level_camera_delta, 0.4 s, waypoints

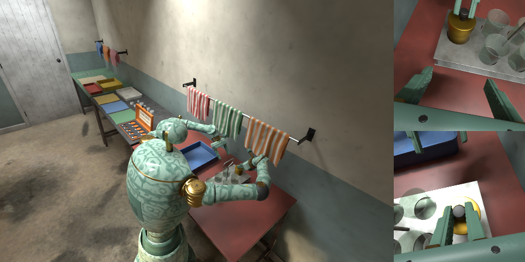R 324 972 1042, -44 71 55, 78 0 63, 18. L 222 968 1147, 43 72 -55, -78 -1 -63, 80. Base. Camera 1084, 1 55 84, 100 -2 0

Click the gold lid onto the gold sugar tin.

R500506499500500500490 L500500500 B500500500
